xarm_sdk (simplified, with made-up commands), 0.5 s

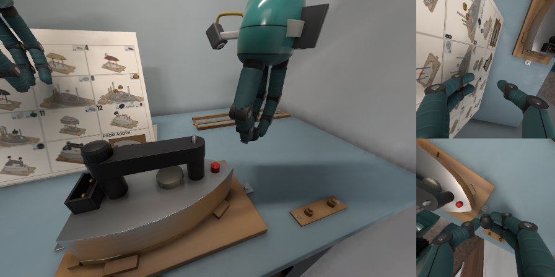R 372 -103 127, 0 0 -100, 71 -71 0, 15, tips 0 -16 145, 12 16 146, -12 15 146. L 476 242 191, 0 0 -100, -93 -36 -1, 40, tips 0 30 146, 12 -27 146, -12 -28 147. Base. Head -8 32. Camera 197 -12 225, 84 -12 -53, -14 -99 0
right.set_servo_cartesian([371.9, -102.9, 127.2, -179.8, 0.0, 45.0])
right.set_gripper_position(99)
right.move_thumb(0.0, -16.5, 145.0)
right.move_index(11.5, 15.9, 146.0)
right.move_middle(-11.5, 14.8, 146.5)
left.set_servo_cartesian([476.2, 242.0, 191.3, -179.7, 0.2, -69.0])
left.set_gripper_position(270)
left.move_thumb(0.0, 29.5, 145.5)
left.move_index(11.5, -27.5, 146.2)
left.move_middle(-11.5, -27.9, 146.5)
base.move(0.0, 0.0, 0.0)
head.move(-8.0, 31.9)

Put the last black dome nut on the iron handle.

right.set_servo_cartesian([367.0, -76.0, 141.0, -179.7, -0.2, 80.5])
right.set_gripper_position(3)
right.move_thumb(0.0, -2.6, 139.1)
right.move_index(11.5, 6.2, 143.1)
right.move_middle(-11.5, 4.0, 142.6)
left.set_servo_cartesian([476.1, 241.9, 191.5, -179.7, 0.2, -69.0])
left.set_gripper_position(273)
left.move_thumb(0.0, 29.9, 145.4)
left.move_index(11.5, -27.6, 146.2)
left.move_middle(-11.5, -28.0, 146.5)
head.move(-8.1, 31.8)
